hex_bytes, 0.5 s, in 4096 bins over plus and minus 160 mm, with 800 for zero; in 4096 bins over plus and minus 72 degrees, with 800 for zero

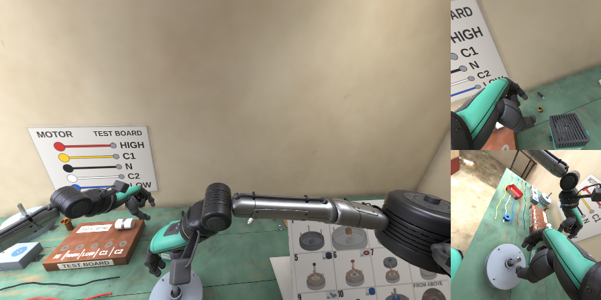R -119 388 236, -1 100 0, -97 -1 25, 43, tips 15 18 124, 24 75 125, 6 75 125, -10 40 66, -21 39 59. L -252 391 430, 43 88 19, 9 17 -98, 24, tips 15 -20 124, 15 -74 125, 7 -44 74, -10 -41 66, -21 -39 60. Base. Camera 1366, 0 37 93, 100 -1 0

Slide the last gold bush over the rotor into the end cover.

7FE8038048008008008E4800800800800800800800800800800800800800800800675668BE772F8CF77FC0D800800800800800800800800800800800800800800800800800800
